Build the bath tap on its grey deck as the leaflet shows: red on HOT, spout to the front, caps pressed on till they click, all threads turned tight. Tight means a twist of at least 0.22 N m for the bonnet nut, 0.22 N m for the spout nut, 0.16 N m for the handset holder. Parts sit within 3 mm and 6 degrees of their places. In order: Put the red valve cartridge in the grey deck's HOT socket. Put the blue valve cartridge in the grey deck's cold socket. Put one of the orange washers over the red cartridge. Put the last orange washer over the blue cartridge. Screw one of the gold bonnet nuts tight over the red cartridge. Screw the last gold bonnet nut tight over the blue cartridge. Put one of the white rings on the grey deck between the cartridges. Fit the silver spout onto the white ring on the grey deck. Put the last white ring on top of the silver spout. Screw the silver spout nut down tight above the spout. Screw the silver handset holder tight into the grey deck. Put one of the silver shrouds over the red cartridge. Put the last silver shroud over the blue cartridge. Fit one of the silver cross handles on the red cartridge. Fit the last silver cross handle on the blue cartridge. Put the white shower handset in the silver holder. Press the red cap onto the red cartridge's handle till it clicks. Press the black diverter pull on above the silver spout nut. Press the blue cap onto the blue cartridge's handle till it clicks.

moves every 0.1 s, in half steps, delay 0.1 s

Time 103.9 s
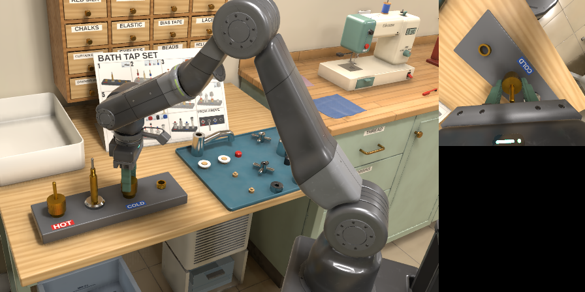C531 R460672483500600500491500400040e519553445

R501498498500500500510
R501498498500500500508
hold
hold
R503498499500492500500
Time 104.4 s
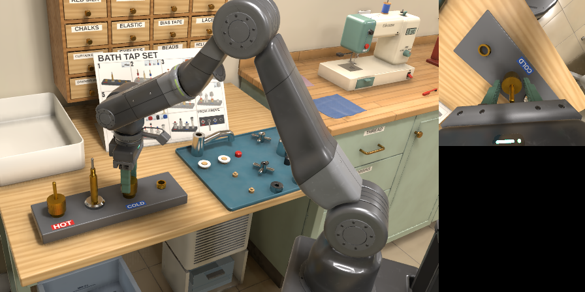C531 R460672482500600500491500400050e519553445

R503498499500456500500
R503498499500418500500
R500498500500402500500
R500500500500398500500
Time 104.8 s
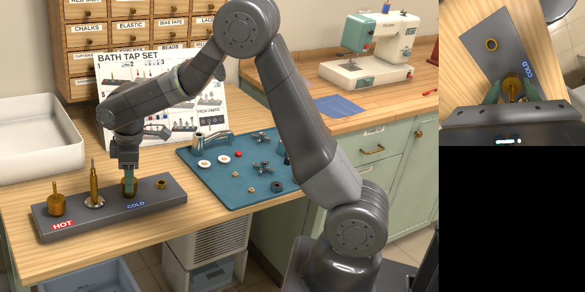C531 R460672482500600500524500403048e519553445

R501500498500396500500
R503498499500398500500
R503498499499398502500
R503498499499398502500
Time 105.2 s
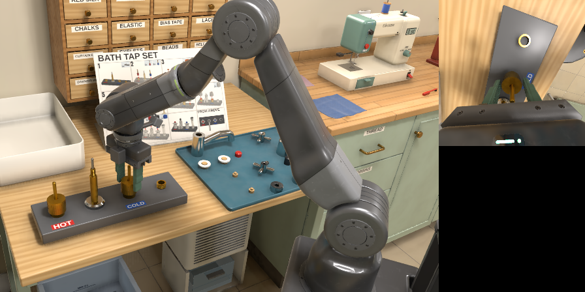C531 R460672483500600500585500448048e519553444

R501498498500398500500
R501498498500396500500
R501500498500396500500
R502498501502398501500
